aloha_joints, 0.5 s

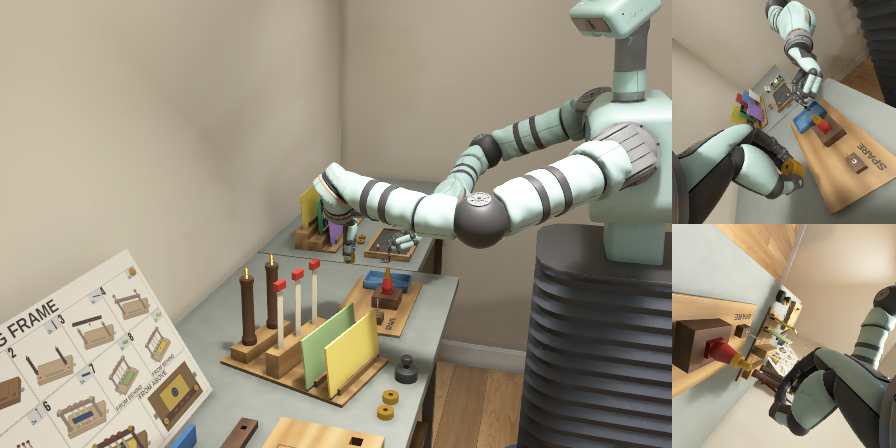R joints 67 27 -79 98 8 -37 10, 503 121 147, 87 23 -43, -25 97 0, 0, tips 15 32 91, 16 43 92, 6 36 59. L joints 59 55 -43 72 130 -88 -35, 556 249 170, 0 -1 -100, -17 99 0, 16, tips 13 -25 105, 17 -55 106, 3 -53 105. Torso joints 271. Base. Camera 202 1492 695, 28 -90 -33, -96 -30 0
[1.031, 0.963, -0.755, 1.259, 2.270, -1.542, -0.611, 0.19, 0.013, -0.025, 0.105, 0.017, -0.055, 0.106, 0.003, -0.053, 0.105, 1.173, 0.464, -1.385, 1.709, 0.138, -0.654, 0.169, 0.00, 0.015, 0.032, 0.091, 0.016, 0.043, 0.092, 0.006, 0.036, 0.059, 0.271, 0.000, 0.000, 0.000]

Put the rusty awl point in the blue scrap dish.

[1.031, 0.963, -0.755, 1.260, 2.271, -1.542, -0.611, 0.01, 0.016, -0.040, 0.101, 0.016, -0.042, 0.103, 0.003, -0.051, 0.105, 1.409, 0.557, -1.560, 1.670, 0.605, -0.510, 0.160, 0.00, 0.015, 0.036, 0.088, 0.017, 0.038, 0.089, 0.006, 0.036, 0.055, 0.271, 0.000, 0.000, 0.000]
